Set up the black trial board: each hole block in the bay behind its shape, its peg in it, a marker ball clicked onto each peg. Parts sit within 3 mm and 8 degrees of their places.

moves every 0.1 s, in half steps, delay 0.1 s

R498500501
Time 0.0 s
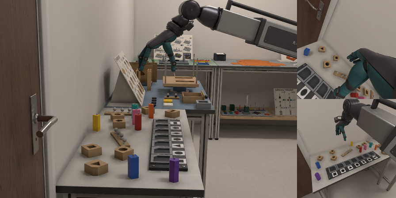C513 R509547593500600500401500489093t515490622i521603619m504605623r487605619l472601598e560505602

R499502502
Re501500502
hold
Re500498500
Re500496500
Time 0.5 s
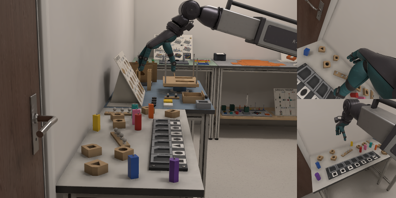C513 R509548593500600500401500489093t515490622i521603619m504605623r487605619l472601598e560504602

Re502494499
Re502496499
Re502494499
Re502494499
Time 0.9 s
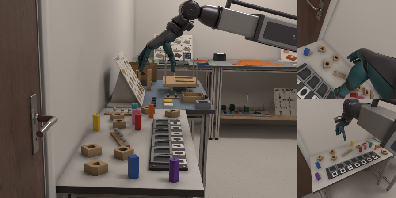C513 R509547593500600500401500489093t515490622i521603619m504605623r487605619l472601598e560503602

Re502496499
R500500500e502496499
hold
hold
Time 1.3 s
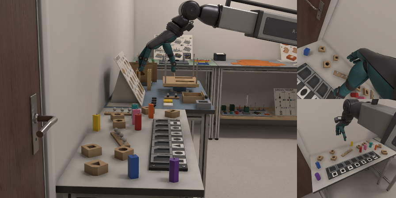C513 R509547593500600500401500489093t515490622i521603619m504605623r487605619l472601598e561502602

hold
hold
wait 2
Ri501500500r500496501
Rm501500500r500473503l501488505
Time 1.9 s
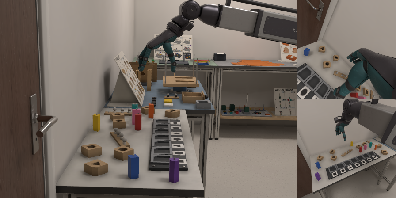C513 R509547593500600500401500489093t515490622i521603619m504605623r487605619l472601598e561502602

Ri502500500m502500500r501446490l504462505
Rm502500500r503438468l508441489
Rr504455457l509447470
Rr502480472l507469469
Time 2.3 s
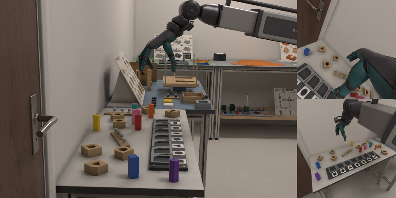C513 R510547593500600500401500489093t515490622i523603619m506605623r489543602l476552599e561502602

Rr501495489l504490483
Rr500499497l502498496
R500506506t500503500i500498501m500497500r501499495l501499496
R502520520500496500500t500506500i500495502m500494500
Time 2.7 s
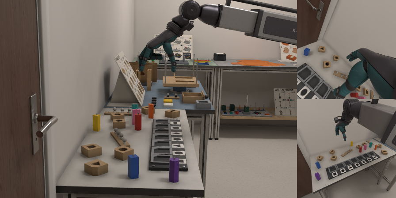C513 R510548593500600500401500489093t515491622i523603619m506605623r491532581l481533574e561502603

R505544538500492500500t500509500i500492502m500491500
R511576564500488500500t500510500i500490503m500490500l501500499
R515598583500486500500t500504500i501500500m500499500
R516610593500484500500t500516500i500493502m500491500r500499497l501500498
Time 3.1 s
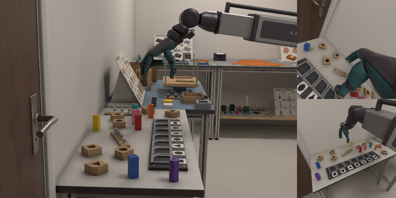C513 R511560603500600500402500482079t515500622i523594622m506595623r492532578l482532571e563515615

R517612597500484500500t500501500i500497501m500498500r499500500l501500500
R519612597500482500500t500502500i500496501m500496500
R518600595500482500500t500505500i500496501m500496500r499500500l501500500
R517578595502484499500t500497500i500499500m500499500l500500501
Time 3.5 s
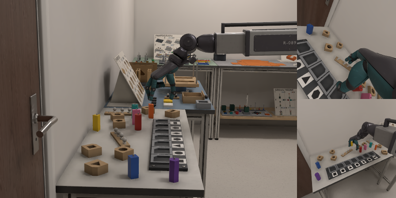C513 R516587627500600499405500467069t515507622i524590623m506590623r491532578l482532570e565535635

R517550595502484499500t500499500m500499500r500500499
R519524597502482499500i500501500
R519506597500482500500
R517502595499482498500
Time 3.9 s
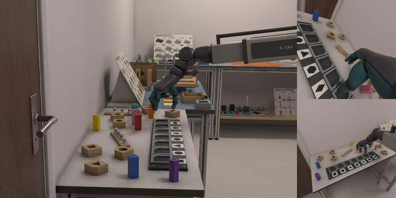C513 R520594645500600500410499457069t515506622i524590623m506589623r491532578l481532571e566541656

R517500595501484498500
R517500595502484499500
R516500593502482499500
R516500593499482498500
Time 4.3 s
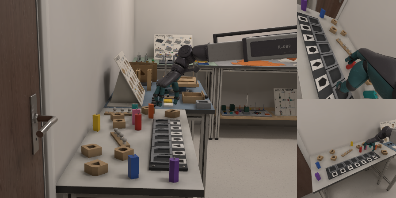C513 R524594666500600500416499445069t515506622i524590623m506589623r491532578l481532571e566541676

R517500595499482498500
R517502595502482499500
R517502595502484499500
R518500593501484498500
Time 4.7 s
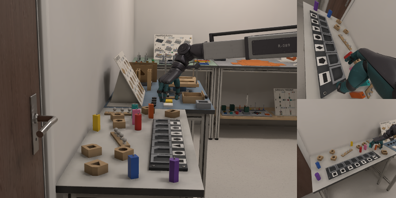C513 R527594687500600500425499434069t515506622i524590623m506589623r491532578l481532571e566541697

R518500593499482498500
R516502593500482500500
R515502590502484499500
R513502576502486499500
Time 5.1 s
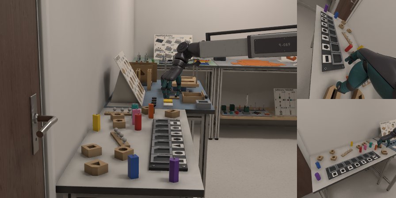C513 R532594710500600499436499424069t515506622i524590623m506589623r491532578l481532571e565542718

R509506558502490499500
R506516532501494498500
R502524512
R498526501500500500500
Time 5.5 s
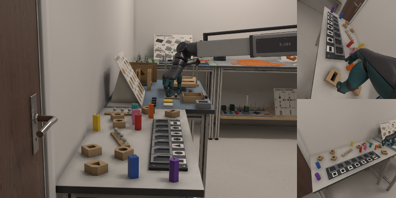C513 R534597719500600500440500420069t515506622i524590623m506589623r491532578l481532571e565544726

R499520498
R499510498
R498504499
hold
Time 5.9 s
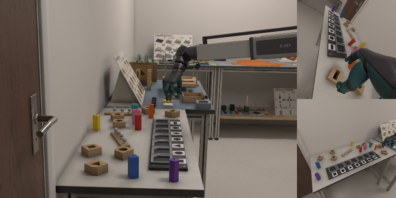C513 R534600719500600500440500420069t515506622i524590623m506589623r491532578l481532571e565547726

hold
R499500498
hold
hold
R497500497
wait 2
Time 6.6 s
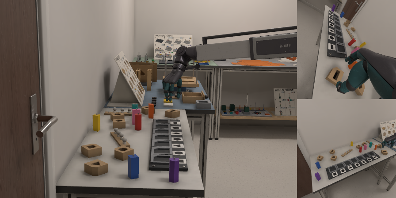C513 R533600718500600500440500420069t515506622i524590623m506589623r491532578l481532571e565547726

hold
R498510499
R495522497
R493534496
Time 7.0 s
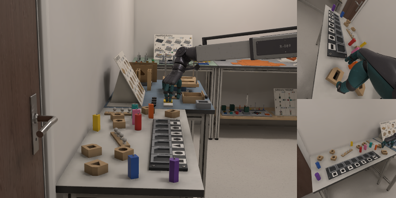C513 R533603718500600500440500420069t515506622i524590623m506589623r491532578l481532571e564549726

R493544496
R495550497
R499552498t500503500m500498500
R499542498t500506500i500496500m500495500
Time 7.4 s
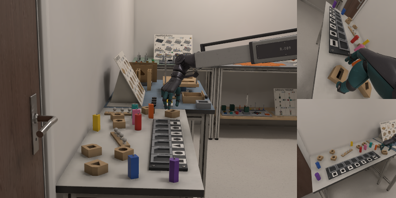C513 R532614718500600500440500420067t515507622i524589623m506588623r491532578l481532571e564559726

R499530498
R499518498i500495500m500495500
R500508500i500495500m500495500
Ri500494500m500495500
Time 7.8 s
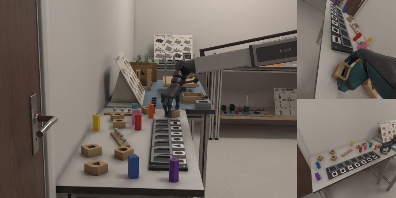C513 R532618718500600500440500420057t515511622i524584623m506583623r491532578l481532571e564563726

Rt500502500i500494500m500495500
R498500499t500503500i500495500m500495500
Rt500504500i500495500m500495500
Rt500503499i500499500m500498499l501501500
Rt500510498i500496500m500496499r500499497l501500498
Rt501518497i499493500m500492498r500499496l502499496
Rt501518497i499491500m500490498r500499496
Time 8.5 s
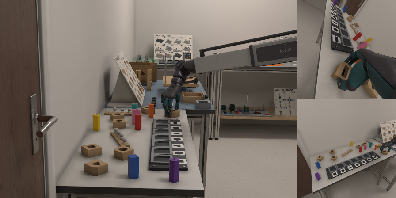C513 R532618718500600500440500420050t515514622i524578623m506578623r491531576l482532568e564563726

Rt501519497i499489499m500488498r500499496l502500496
Rt501519496m500488497r500499496l502500496
R499498498r500499496l501500496
R499480498502502499500m500490497r500499496l501499496
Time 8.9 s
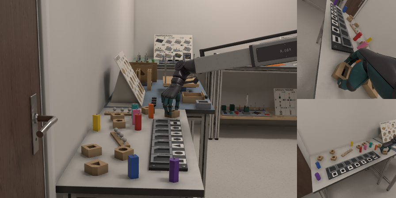C513 R532618718500600500440500420049t515514622i524577623m506577623r491530572l483531563e564563726

R496460495500508500500r500499496l501499496
R494452487500526500500r500499496
R491456478500542500500r500499496l500500498
R488472468500558500500r500500496
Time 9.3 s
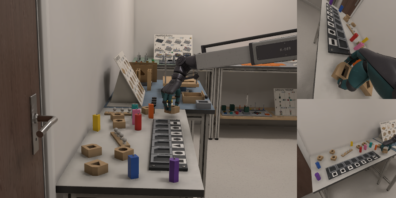C513 R531610716500600500429500429049t515514622i524578623m506578623r492529569l484530559e567554720

R485490463500568500500
R484498461500572500500r500500496l500501499
R486500460502574501500
R485500458502574501500
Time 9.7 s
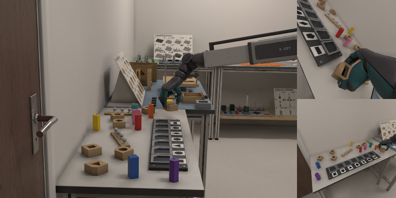C513 R529607708501600499404501473049t515514622i524578623m506578623r492528566l483531557e573553701

R484500461501574502500
R484500461501574502500
R483500459502572499500
R483500457502572499500
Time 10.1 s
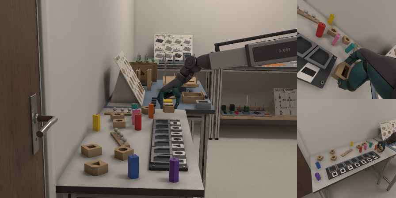C513 R526607700500600499404501529049t515514622i524578623m506578623r492528565l483531556e573552680

R483500459502572501500
R483500459502574499500
R481500460502574499500
R482500462502574499500
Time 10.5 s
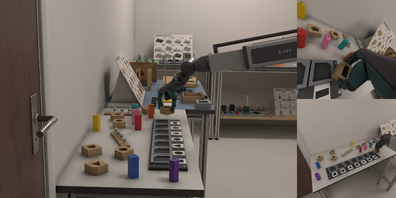C513 R522607690500600499440500580049t515514622i524578623m506578623r492528565l483531556e564552662

R484502461501574498500
R484502463501570498500
R484502467501566498500
R488504474501550498500
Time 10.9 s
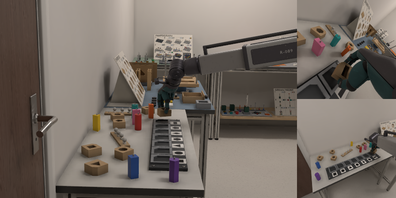C513 R519607683499600500488500599049t515514622i524578623m506578623r492528565l483531556e550553649

R493506483499532498500
R496512493499516498500
R497516497
R499512498
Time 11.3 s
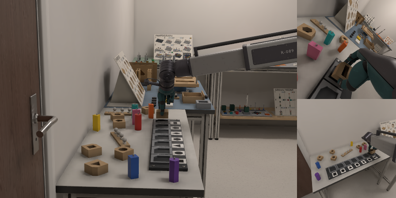C513 R518610680500600500504500600049t515514622i524578623m506578623r492528565l483531556e544555647

R500506500
hold
hold
hold
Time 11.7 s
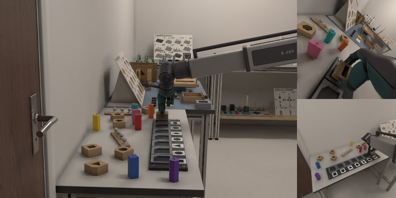C513 R518610680500600500503500600049t515514622i524578623m506578623r492528565l483531556e544555647

hold
hold
R498500501
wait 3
R501502502501500502500
R501508504500502508500
R501510504499502511500
R499510502500502508500
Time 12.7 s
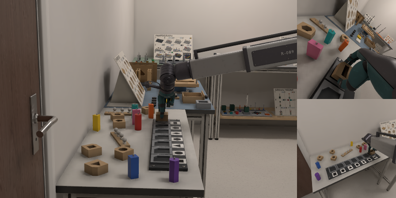C513 R518612681495600500504500600049t515514622i524578623m506578623r492528565l483531556e546557647

R498510501
R500510500501500502500
R504506501
R504504501499500498500
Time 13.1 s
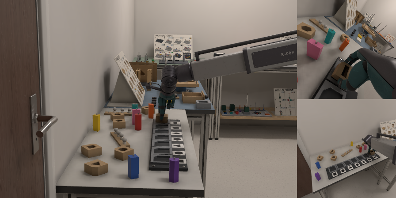C513 R518614681493600501505500600049t515514622i524578623m506578623r492528565l483531556e547558647

R498504501500500492500
R494506500499500490500
R494508500500500492500
R496508499500500494500
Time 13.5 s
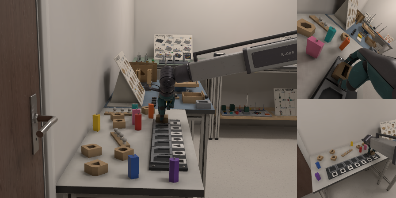C513 R518615681499600500505500600049t515514622i524578623m506578623r492528565l483531556e544559648

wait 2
Rt501514498i500492500m499492499
R500500500t500505500i500497500m500497500r500500499
Rt500499500i500501500m500501500r500500499
Rr499500500
R498500501i500501500m500501500r499500500
R498496501t500499500i500501500m500501500r500500499
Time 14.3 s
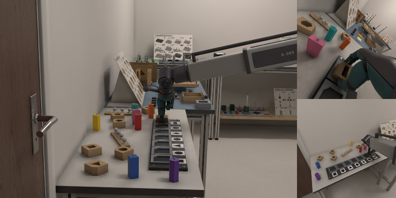C513 R518615681500600500505500600052t515512622i524579623m506580623r491528565l483531557e543559648

R498480501t500497500i500503500m500503500r500500499
R499460502r501500500
R495438516500494500500t500495500i500506500m500506500r500500503l500500504
R486428538500488500500t500494500i500508500m500508500r500501506
